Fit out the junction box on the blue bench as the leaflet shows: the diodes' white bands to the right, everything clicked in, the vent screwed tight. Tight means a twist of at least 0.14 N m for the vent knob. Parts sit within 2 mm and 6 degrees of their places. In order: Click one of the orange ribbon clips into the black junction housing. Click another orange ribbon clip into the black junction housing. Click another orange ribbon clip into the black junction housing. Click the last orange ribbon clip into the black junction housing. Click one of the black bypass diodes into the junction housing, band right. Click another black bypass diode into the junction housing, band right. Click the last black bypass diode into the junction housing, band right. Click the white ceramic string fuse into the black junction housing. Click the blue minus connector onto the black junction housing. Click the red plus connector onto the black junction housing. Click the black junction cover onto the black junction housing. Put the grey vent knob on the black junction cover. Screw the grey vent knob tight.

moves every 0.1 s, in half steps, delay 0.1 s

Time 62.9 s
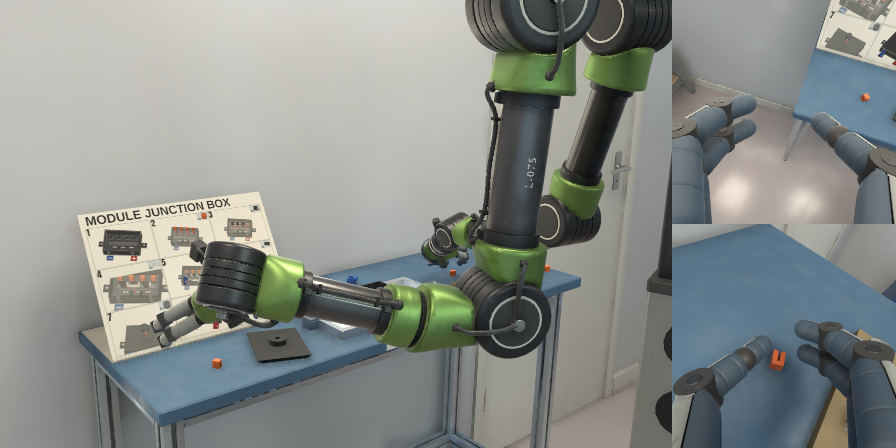C514 R580634687542547578590465473019t500482646i512517647m488518647e612576565 L446597481436558551562500579045t500532646i512469647m488469647e554580454

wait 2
R501506498
R501514498500502500500
R501520498
R501522498501502503500
R501520498
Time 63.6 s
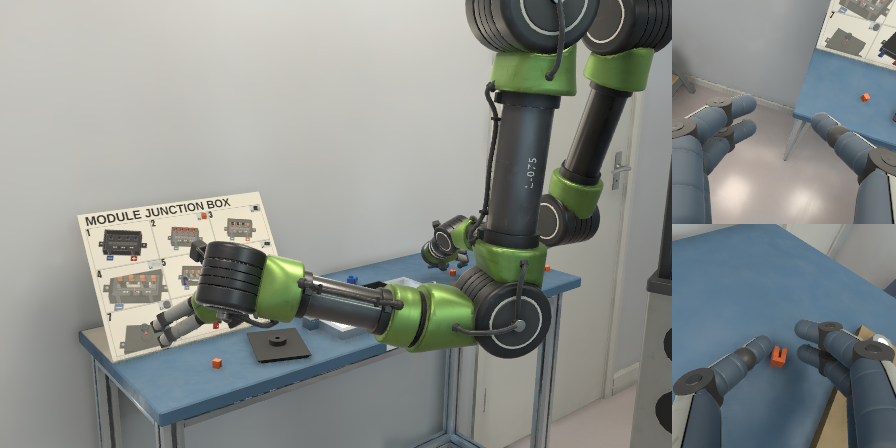C514 R580636687543547577589465472019t500482646i512517647m488518647e611576566 L446597481436558551562500579045t500532646i512469647m488469647e554580454

R501518498
R503514499
R503510499
R503506499
hold
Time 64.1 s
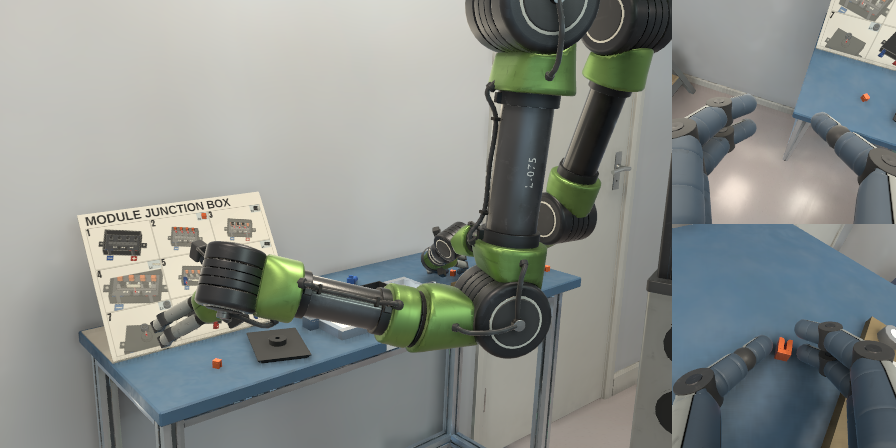C514 R580640687542547577590466472019t500482646i512517647m488518647e610576568 L446597481436558551562500578045t500532646i512469647m488469647e554580454

hold
R501498498t500504500i500496500m500496500
R500498496t500505500i500495500m500495500
Rt500505500i500495500m500495500
Rt500505500i500495500m500495500
Rt500505500i500495500m500495500
